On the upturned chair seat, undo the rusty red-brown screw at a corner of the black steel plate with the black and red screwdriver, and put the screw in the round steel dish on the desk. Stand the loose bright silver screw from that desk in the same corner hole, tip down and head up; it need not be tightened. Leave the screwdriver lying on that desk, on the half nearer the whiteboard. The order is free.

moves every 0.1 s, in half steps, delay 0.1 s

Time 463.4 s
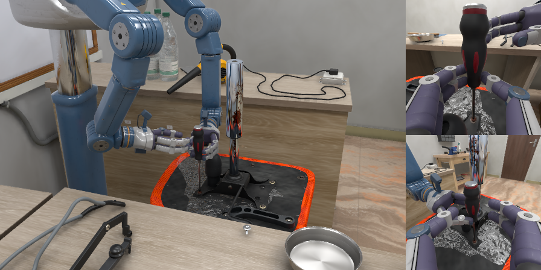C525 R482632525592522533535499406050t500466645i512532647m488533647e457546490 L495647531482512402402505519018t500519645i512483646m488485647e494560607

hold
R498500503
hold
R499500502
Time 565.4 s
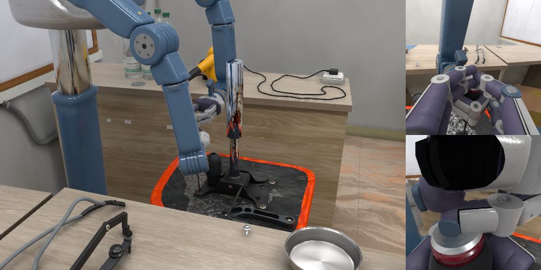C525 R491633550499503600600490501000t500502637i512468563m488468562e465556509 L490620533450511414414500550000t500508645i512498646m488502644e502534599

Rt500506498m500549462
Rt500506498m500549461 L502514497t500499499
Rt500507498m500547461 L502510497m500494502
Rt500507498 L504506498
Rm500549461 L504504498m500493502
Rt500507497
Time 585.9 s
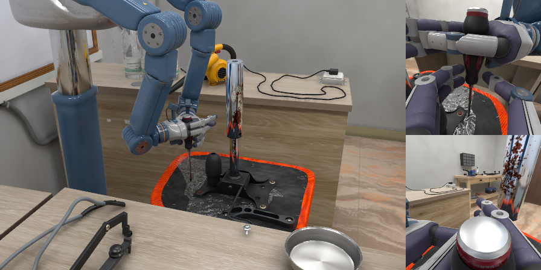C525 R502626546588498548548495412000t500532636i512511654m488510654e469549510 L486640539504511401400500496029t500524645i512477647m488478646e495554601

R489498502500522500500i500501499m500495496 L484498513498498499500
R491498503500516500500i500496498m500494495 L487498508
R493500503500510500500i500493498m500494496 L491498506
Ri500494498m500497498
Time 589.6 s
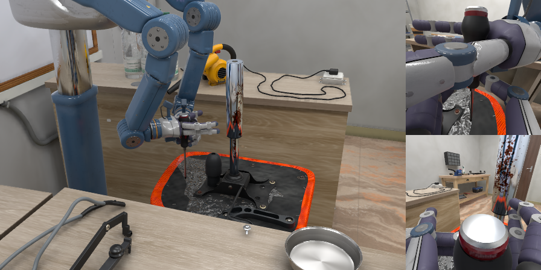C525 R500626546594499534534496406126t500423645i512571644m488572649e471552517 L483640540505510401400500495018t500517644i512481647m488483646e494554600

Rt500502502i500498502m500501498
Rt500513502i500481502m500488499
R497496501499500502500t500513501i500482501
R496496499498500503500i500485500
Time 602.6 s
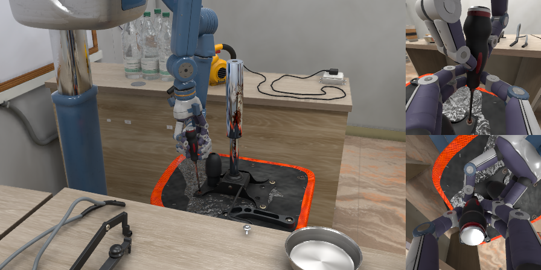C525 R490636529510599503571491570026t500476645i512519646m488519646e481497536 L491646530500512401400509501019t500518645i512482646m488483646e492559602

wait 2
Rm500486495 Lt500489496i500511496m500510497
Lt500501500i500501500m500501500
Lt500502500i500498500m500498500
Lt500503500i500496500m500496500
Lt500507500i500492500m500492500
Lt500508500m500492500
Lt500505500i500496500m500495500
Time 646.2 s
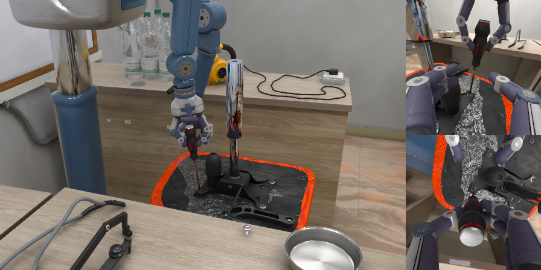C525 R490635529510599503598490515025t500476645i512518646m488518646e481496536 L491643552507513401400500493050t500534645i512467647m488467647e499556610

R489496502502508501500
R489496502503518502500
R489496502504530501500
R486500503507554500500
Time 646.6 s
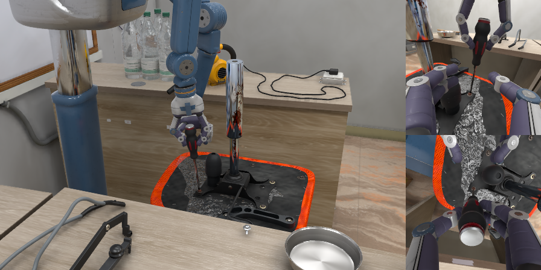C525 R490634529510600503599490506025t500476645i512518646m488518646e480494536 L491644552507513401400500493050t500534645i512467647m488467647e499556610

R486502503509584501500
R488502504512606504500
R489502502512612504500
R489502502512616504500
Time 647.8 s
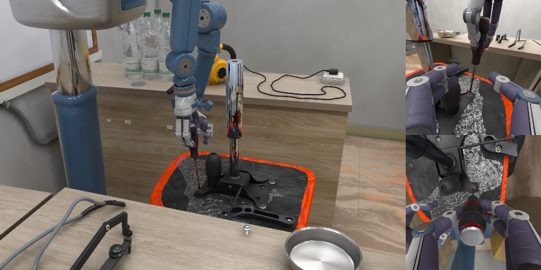C525 R490634529510600503441508419025t500476645i512518646m488518646e480494537 L491644552507513401400500493050t500534645i512467647m488467647e499556610

R489502502512616504500
R489502502510616502500
R489504502512616501500
R488504504513614502500
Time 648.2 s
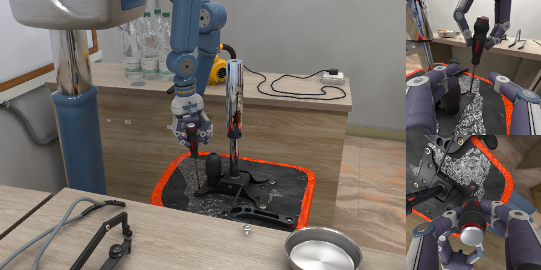C525 R490634529510600502403510479025t500476645i512518646m488518646e480494537 L491644552507513401400500493050t500534645i512467647m488467647e499556610

R488502504513614502500
R489502502512612504500
R489502502512612504500
R489502502512616504500
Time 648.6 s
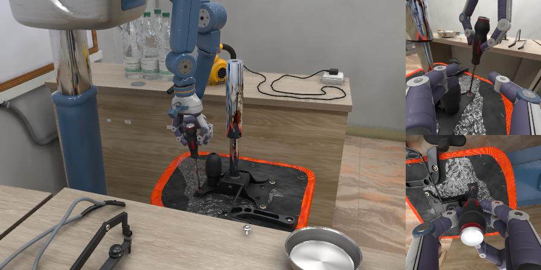C525 R490634529510599502424506565025t500476645i512518646m488518646e480494537 L491644552507513401400500493050t500534645i512467647m488467647e499556610

R489502502512614504500
R489502502513616502500
R489502502513616502500
R486502503513614502500
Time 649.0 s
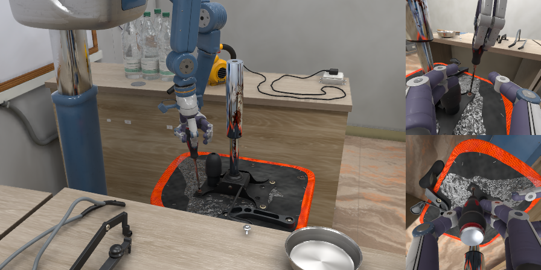C525 R490634529510599502486499599025t500476645i512518646m488518646e480494537 L491644552507513401400500493050t500534645i512467647m488467647e499556610

R488502504512616504500
R489504502512600504500
R489506502509572501500
R489508502506544502500
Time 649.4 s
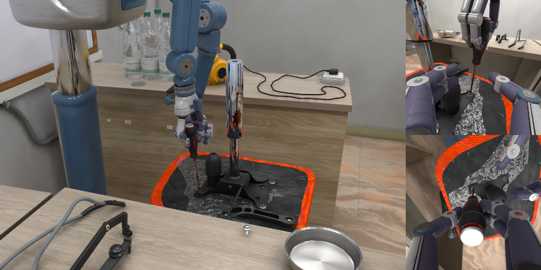C525 R490634529510599503565492575025t500476645i512518646m488518646e480495536 L491644552507513401400500493050t500534645i512467647m488467647e499556610

R489510502504526501500
R491508503503514499500
R488506504
hold
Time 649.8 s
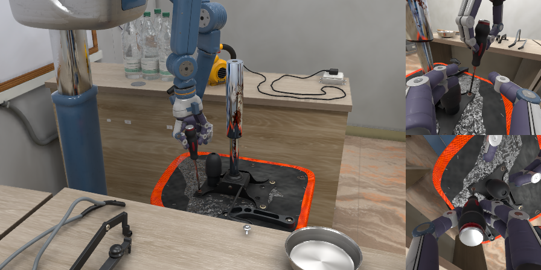C525 R490635529510599503577490563025t500476645i512518646m488518646e481495536 L491644552507513401400500493050t500534645i512467647m488467647e499556610

R489504502500500500500
hold
hold
R489506502500488500500
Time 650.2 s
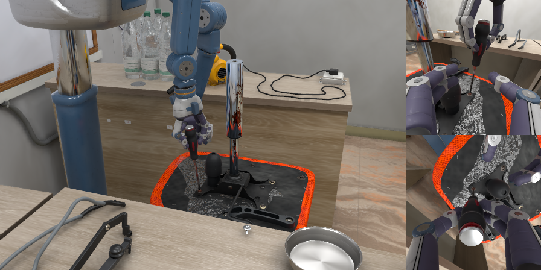C525 R490635529510599503577491563025t500476645i512518646m488518646e481495536 L491644552507513401400500493050t500534645i512467647m488467647e499556610

R489506502498466499500
R489504502495436497500
R489506502491408496500
R489506502490390498500
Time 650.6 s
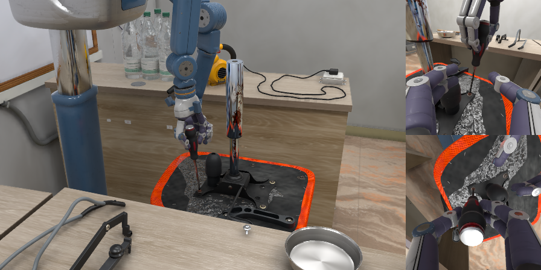C525 R490635529510599503545493589025t500476645i512518646m488518646e481496536 L491644552507513401400500493050t500534645i512467647m488467647e499556610

R488506504490386498500
R491506503489384495500
R489506502489384495500
R491506503488382496500
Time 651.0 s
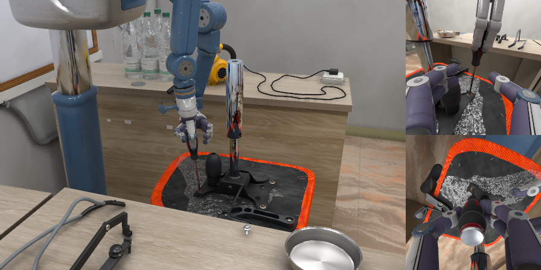C525 R490635529510599503465501594025t500476645i512518646m488518646e481496536 L491644552507513401400500493050t500534645i512467647m488467647e499556610

R491506503490386498500
R491506503490384498500
R492506502490384498500
R490506500488382496500
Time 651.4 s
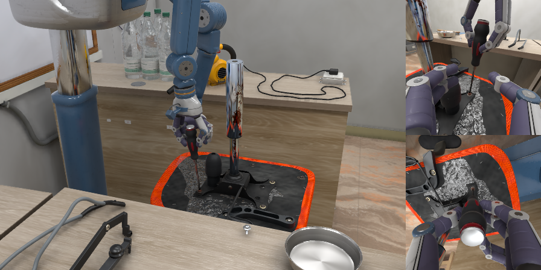C525 R490635529510600503408508539025t500476645i512518646m488518646e481495536 L491644552507513401400500493050t500534645i512467647m488467647e499556610

R489506502489384495500
R488506504491382496500
R491506503490382498500
R492506502488384496500
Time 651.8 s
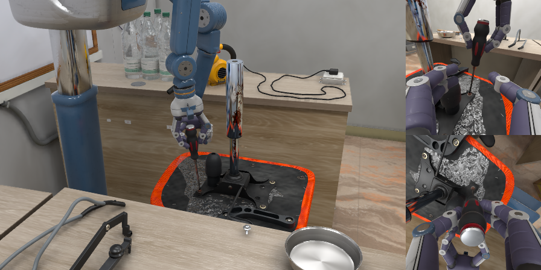C525 R490635529510599503406510468025t500476645i512518646m488518646e481495536 L491643552507513401400500493050t500534645i512467647m488467647e499556610

R489506502489384495500
R489506502491384496500
R491506503490384498500
R492506502488382496500
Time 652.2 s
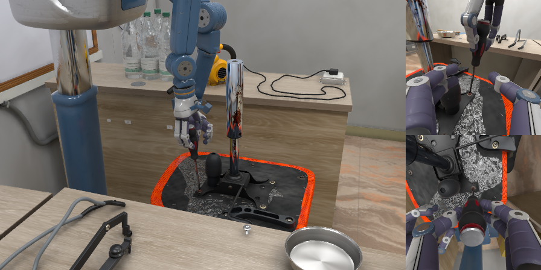C525 R490635529510599503469506405025t500476645i512518646m488518646e481495536 L491643552507513401400500493050t500534645i512467647m488467647e499556610

R491506503490384498500
R491506503490384498500
R491506503491384496500
R489506502491384496500
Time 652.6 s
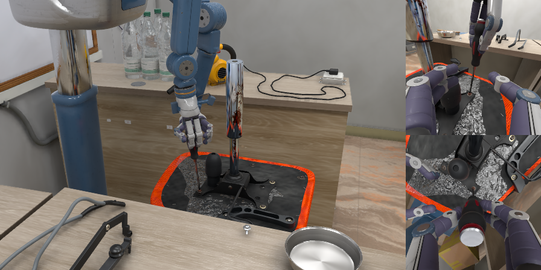C525 R490635529510599502540498408025t500476645i512518646m488518646e481495536 L491643552507513401400500493050t500534645i512467647m488467647e499556610

R489508502491384496500
R489506502488384496500
R489506502488382496500
R489506502492400497500
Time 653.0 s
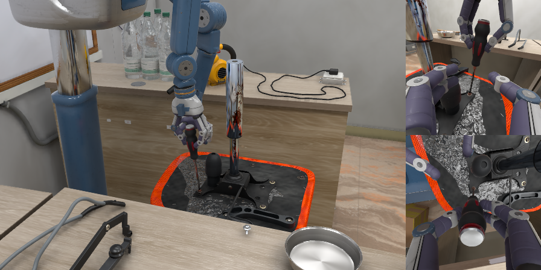C525 R490635529510599502597491476025t500476645i512518646m488518646e481495537 L491644552507513401400500493050t500534645i512467647m488467647e499556610

R489506502494422498500
R489508502496452499500
hold
hold
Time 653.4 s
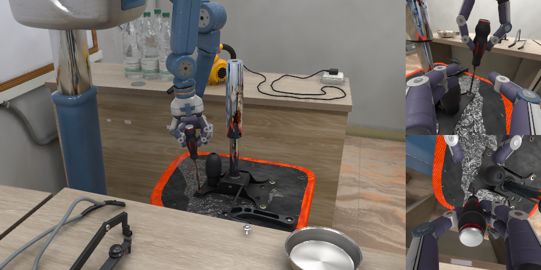C525 R490635529510599502598490515025t500476645i512518646m488518646e481495536 L491643552507513401400500493050t500534645i512467647m488467647e499556610

hold
R489498502503506499500
R489496502503512499500
R491496503504524501500
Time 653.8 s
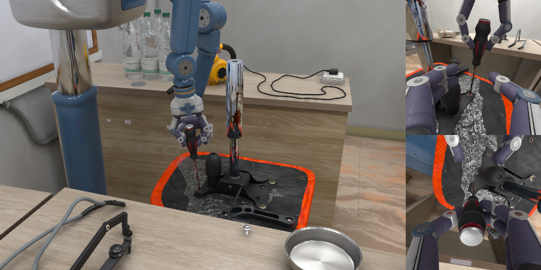C525 R490634529510599503599489511025t500476645i512518646m488518646e480495536 L491644552507513401400500493050t500534645i512467647m488467647e499556610

R491498503506540502500
R489500502508570503500
R489502502509596504500
R488502504510610502500
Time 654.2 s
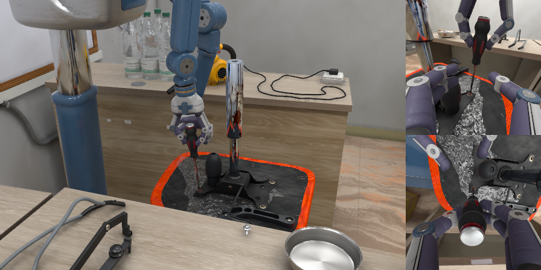C525 R490634529509600503593492465025t500476645i512518646m488518646e480494537 L491643552507513401400500493050t500534645i512467647m488467647e499556610

R488502504512614501500
R486502503513614502500
R489502502512614504500
R489502502512616504500
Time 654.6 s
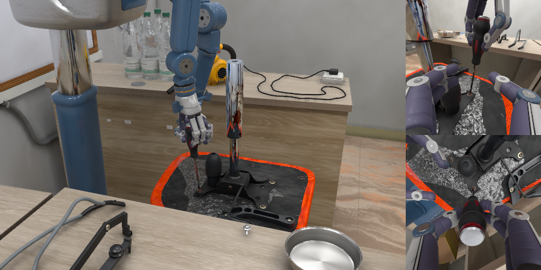C525 R490633529510599502538499407025t500476645i512518646m488518646e480494537 L491644552507513401400500493050t500534645i512467647m488467647e499556610

R489502502512614504500
R489502502513614502500
R489504502513614502500
R488504504512614504500
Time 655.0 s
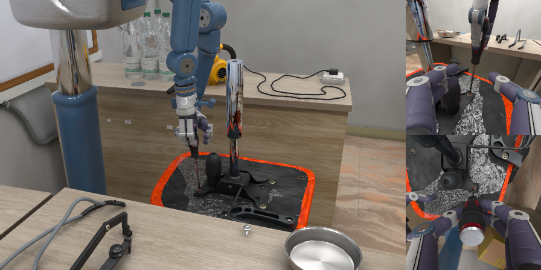C525 R490633529510599503469506405025t500476645i512518646m488518646e480494537 L491644552507513401400500493050t500534645i512467647m488467647e499556610

R489502502512616504500
R489502502510616502500
R486502503512614504500
R488502504512616504500
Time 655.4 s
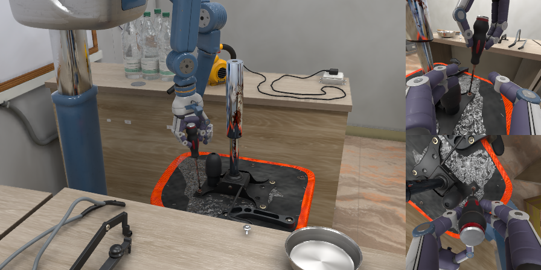C525 R490634529510600502406510468025t500476645i512518646m488518646e480494537 L491644552507513401400500493050t500534645i512467647m488467647e499556610

R489502502513616502500
R489504502513616502500
R486504503512616504500
R489502502512616504500
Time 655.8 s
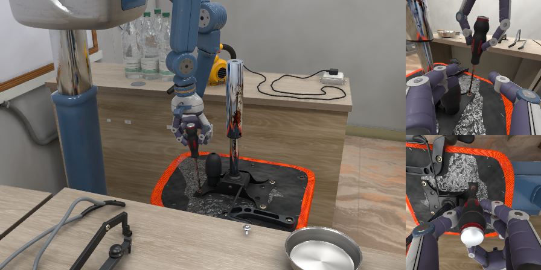C525 R490634529510599503408508539025t500476645i512518646m488518646e480494537 L491644552507513401400500493050t500534645i512467647m488467647e499556610

R489502502512614504500
R489502502512614504500
R486502503512614504500
R486502503513614502500
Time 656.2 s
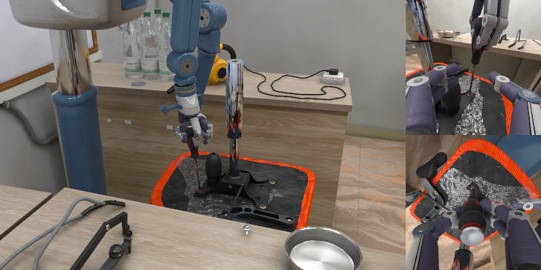C525 R490633529509600502475500597025t500476645i512518646m488518646e480494537 L491644552507513401400500493050t500534645i512467647m488467647e499556610

R488504504513618502500
R489504502512616504500
R489502502512610504500
R489504502510588502500
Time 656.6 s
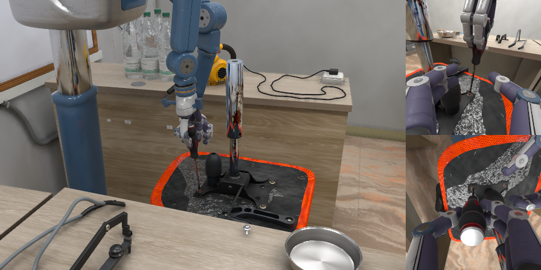C525 R490634529509600503545493589025t500476645i512518646m488518646e480494537 L491644552507513401400500493050t500534645i512467647m488467647e499556610

R488506504507560500500
R488510504504534501500
R488510504503518499500
R489508502503510499500
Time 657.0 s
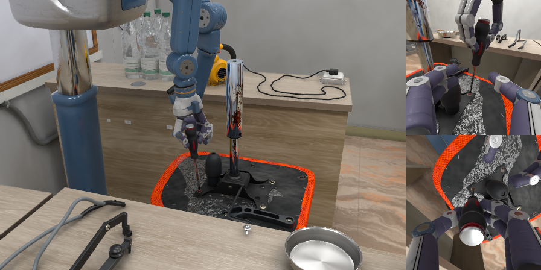C525 R490635529510599503576491564025t500476645i512518646m488518646e481495537 L491644552507513401400500493050t500534645i512467647m488467647e499556610

hold
R489504502500500500500
hold
hold
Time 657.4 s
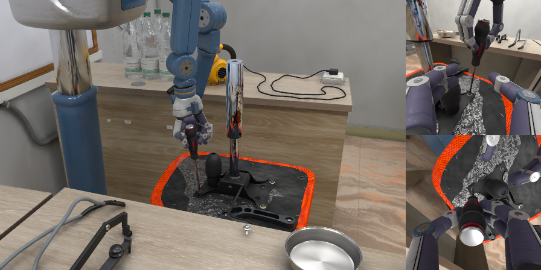C525 R490635529510599503577491563025t500476645i512518646m488518646e481495537 L491644552507513401400500493050t500534645i512467647m488467647e499556610

R489504502500496500500
R489506502498476499500
R490506500497450498500
R489504502494420498500
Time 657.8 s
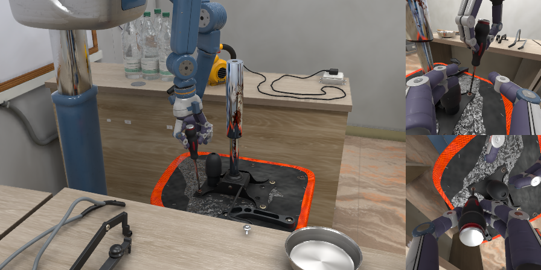C525 R490635529510599503566491575025t500476645i512518646m488518646e481495536 L491643552507513401400500493050t500534645i512467647m488467647e499556610

R491504503490398498500
R491506503488386496500
R489506502491382496500
R489504502491382496500
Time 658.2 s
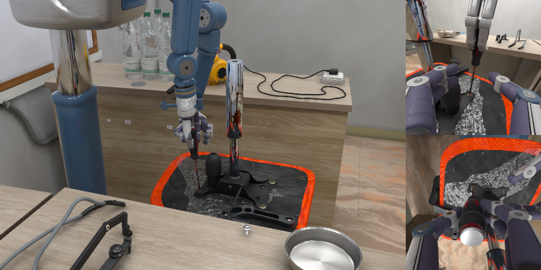C525 R490635529510599503496498600025t500476645i512518646m488518646e481495536 L491643552507513401400500493050t500534645i512467647m488467647e499556610

R490504500488384496500i500480491
R489506502488384496500
R489506505490384498500
R491506503491384496500
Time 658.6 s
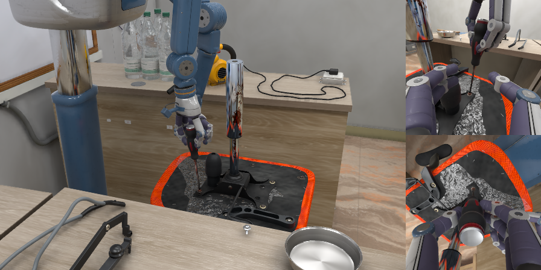C525 R490635529510599503424506565025t500476645i512518646m488518646e481495537 L491644552507513401400500493050t500534645i512467647m488467647e499556610

R489506502489382495500
R489506502491384496500
R489506502490384498500
R492506502488386496500
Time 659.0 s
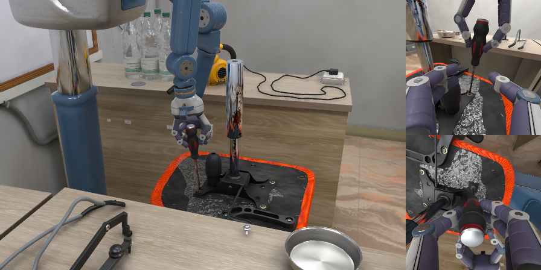C525 R490635529510599503401510488025t500476645i512518646m488518646e481495536 L491644552507513401400500493050t500534645i512467647m488467647e499556610

R489504502489382495500
R488506504491384496500
R489506502490386498500
R489504502488384496500
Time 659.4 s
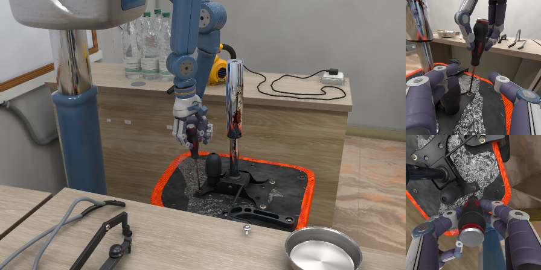C525 R490635529510599503442508419025t500476645i512518646m488518646e481495536 L491644552507513401400500493050t500534645i512467647m488467647e499556610

R491506503489382495500
R491506503491382496500
R489504502490386498500
R490506500488384496500
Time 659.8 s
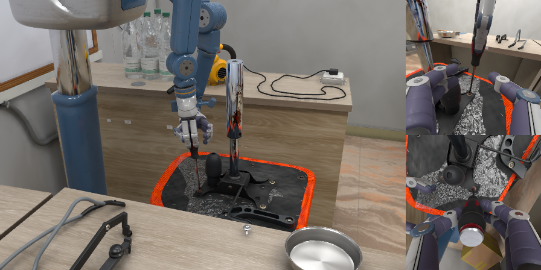C525 R490635529510599503521500402025t500476645i512518646m488518646e481495537 L491643552507513401400500493050t500534645i512467647m488467647e499556610

R489506502491382496500
R489506502491382496500
R489506502491384496500
R489506502490386498500
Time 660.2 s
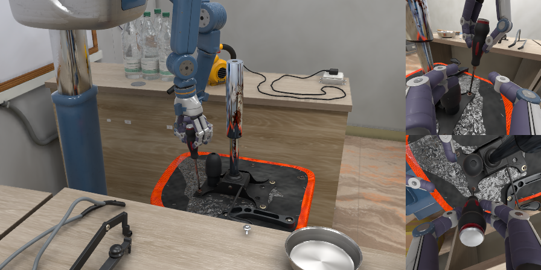C525 R490635529510599503586493449025t500476645i512518646m488518646e481495536 L491643552507513401400500493050t500534645i512467647m488467647e499556610

R491506503490388498500
R491504503492410497500
R488504504495436497500
R486506503498468499500
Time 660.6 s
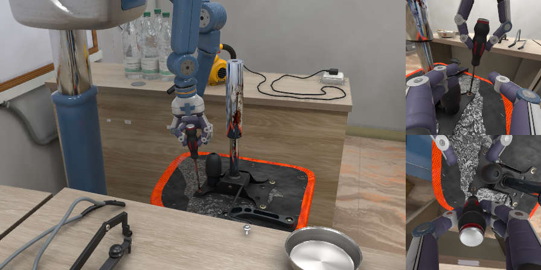C525 R490635529510599503599490511025t500476645i512518646m488518646e481495537 L491644552507513401400500493050t500534645i512467647m488467647e499556610

R489506502500488500500
hold
R489506502
hold
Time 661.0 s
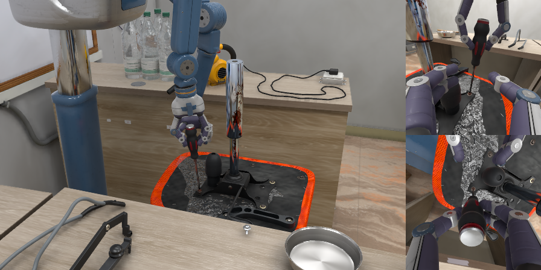C525 R490635529510600502598490517025t500476645i512518646m488518646e481495537 L491643552507513401400500493050t500534645i512467647m488467647e499556610

hold
R489498502501506498500
R486494503503514499500
R488494504504528501500
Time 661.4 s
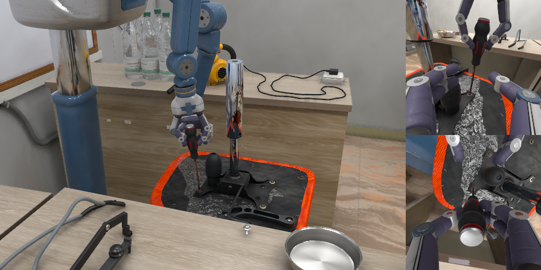C525 R490634529510599502598490515025t500476645i512518646m488518646e481495537 L491644552507513401400500493050t500534645i512467647m488467647e499556610

R489498502506542502500
R489500502508570503500
R487502501510596502500
R487502501510610502500
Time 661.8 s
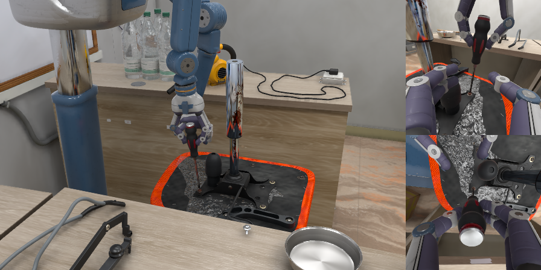C525 R490633529510600503594492466025t500476645i512518646m488518646e480494537 L491644552507513401400500493050t500534645i512467647m488467647e499556610

R486502503512614504500
R488502504513614502500
R489502502512616501500
R486504503512614504500
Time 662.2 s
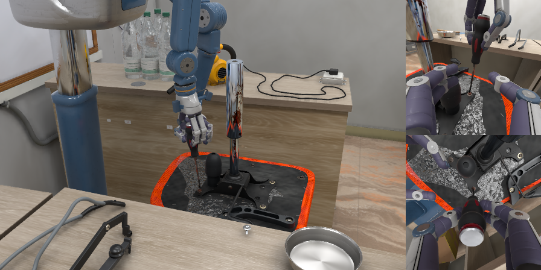C525 R490633529510599503539498408025t500476645i512518646m488518646e480494537 L491644552507513401400500493050t500534645i512467647m488467647e499556610

R488504504512614504500
R489502502512614504500
R489502502512614504500
R489502502512614504500i500481492
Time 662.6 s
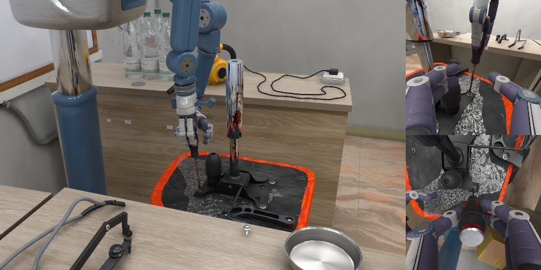C525 R490633529510600503461506408025t500476645i512518646m488518646e480493537 L491644552507513401400500493050t500534645i512467647m488467647e499556610

R489502502512616504500
R486502503510616502500
R486504503510614502500
R488504504513612502500
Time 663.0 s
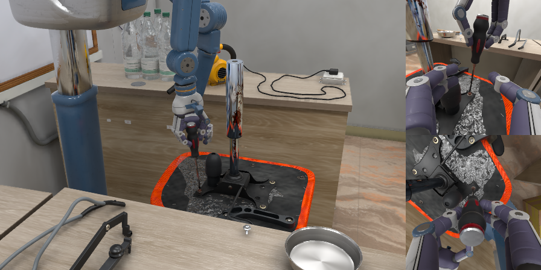C525 R490633529510600502410510458025t500476645i512518646m488518646e480493537 L491644552507513401400500493050t500534645i512467647m488467647e499556610

R489502502513614502500
R487502501512616504500
R487502501512614504500
R489502502512612504500
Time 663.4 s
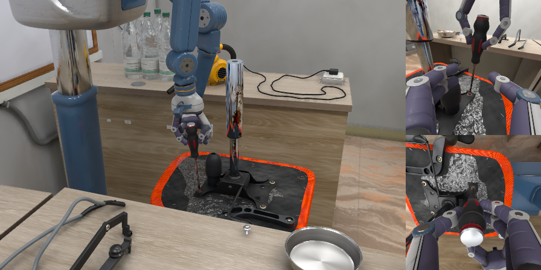C525 R490633529510599503412507547025t500476645i512518646m488518646e480494537 L491644552507513401400500493050t500534645i512467647m488467647e499556610

R488502504512614504500
R488504504512614504500
R486504503510614502500
R487502501512614504500
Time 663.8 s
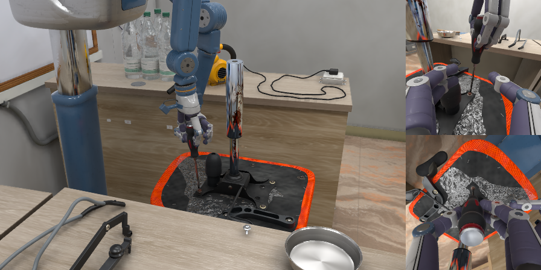C525 R490633529510600502473500596025t500476645i512518646m488518646e480494537 L491644552507513401400500493050t500534645i512467647m488467647e499556610

R488502504513616502500
R489502502513614502500
R486504503512610504500
R487504501509586501500
